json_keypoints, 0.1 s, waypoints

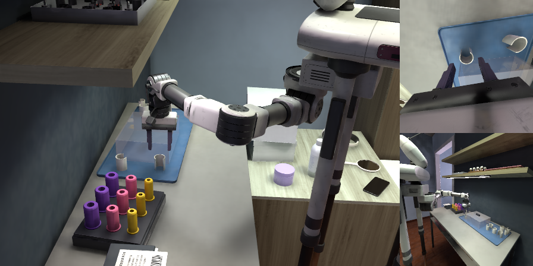R 651 197 874, 1 1 -100, 88 47 1, 54. Base. Camera -20 1201 1555, 41 -79 -46, -88 -47 3
{"arm": {"points": [650.3, 196.6, 994.0, 618.6, 180.2, 873.6, 683.9, 214.6, 874.3]}, "base": [0.0, 0.0, 0.000]}

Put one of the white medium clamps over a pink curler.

{"arm": {"points": [650.9, 197.2, 959.7, 619.1, 181.0, 839.3, 684.7, 214.8, 840.1]}, "base": [0.5, 0.2, 0.000]}
